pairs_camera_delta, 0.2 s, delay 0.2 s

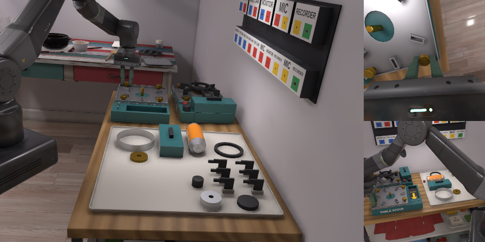R -244 -176 1518, -10 92 37, -99 -13 6, 24. Base. Camera 532, 10 -92 -39

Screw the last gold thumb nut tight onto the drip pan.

position x=+0 y=+1 z=+0 rotation rx=-0.1 ry=+0.0 rz=+0.0 grip=+15
